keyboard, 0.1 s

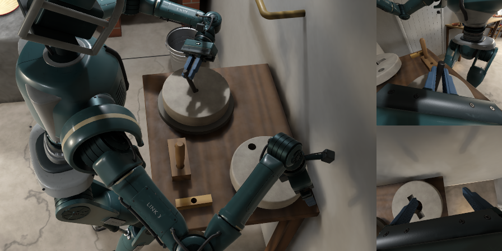R 311 944 499, 42 90 9, 21 0 -98, 110. L 10 980 913, -39 31 -86, -83 28 48, 15. Base. Camera 1148, 1 81 58, 100 -1 0

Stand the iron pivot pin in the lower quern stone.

L> d5 r3 w3 k1 q3 j3 x15
